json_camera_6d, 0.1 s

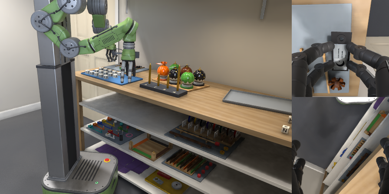R -91 -104 1258, -4 94 33, 11 -32 94, 126, tips 18 -74 147, 18 74 147, -18 74 147, -18 -74 147. L -313 -341 2202, -3 94 33, -75 -24 62, 18, tips 18 16 146, 18 -17 146, -18 -18 146, -18 19 146. Base. Camera 478, 4 -94 -33
{"right": {"position": [-0.091, -0.104, 1.258], "rotation": [-0.993, -0.072, 0.093, 0.111, -0.321, 0.940], "gripper": 0.126, "thumb": [0.018, -0.074, 0.147], "index": [0.018, 0.074, 0.147], "middle": [-0.018, 0.074, 0.147], "ring": [-0.018, -0.074, 0.147]}, "left": {"position": [-0.313, -0.341, 2.202], "rotation": [-0.660, 0.229, -0.715, -0.751, -0.239, 0.616], "gripper": 0.018, "thumb": [0.018, 0.016, 0.146], "index": [0.018, -0.017, 0.146], "middle": [-0.018, -0.018, 0.146], "ring": [-0.018, 0.019, 0.146]}, "base": [0.000, 0.000, 0.000]}

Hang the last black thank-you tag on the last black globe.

{"right": {"position": [-0.091, -0.104, 1.257], "rotation": [-0.993, -0.073, 0.093, 0.112, -0.321, 0.940], "gripper": 0.126, "thumb": [0.018, -0.074, 0.147], "index": [0.018, 0.074, 0.147], "middle": [-0.018, 0.074, 0.147], "ring": [-0.018, -0.074, 0.147]}, "left": {"position": [-0.306, -0.348, 2.194], "rotation": [-0.647, 0.233, -0.726, -0.762, -0.235, 0.603], "gripper": 0.003, "thumb": [0.018, 0.008, 0.143], "index": [0.018, -0.003, 0.141], "middle": [-0.018, -0.005, 0.142], "ring": [-0.018, 0.005, 0.141]}, "base": [0.000, 0.000, 0.000]}
